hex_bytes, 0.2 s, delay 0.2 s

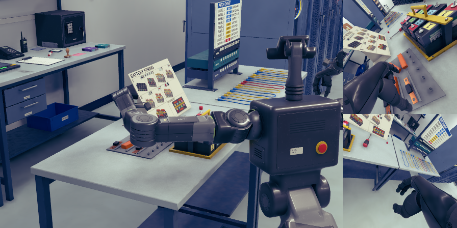R 688 587 2089, 0 100 1, -47 -1 88, 32, tips 15 24 124, 24 71 126, 6 70 125, -10 40 66, -22 39 60. L -133 724 1893, 0 100 0, -42 0 -91, 66, tips 15 9 124, 15 -99 125, 6 -44 74, -10 -40 67, -21 -39 60. Base. Camera 792, 0 31 95, 100 0 0

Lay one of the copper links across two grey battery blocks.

800800800800800800AAF8008008008008008008008008008008008008008008007FE80381B800800800A2E8017968027FE86E7FF800800800800800800800800800800800800
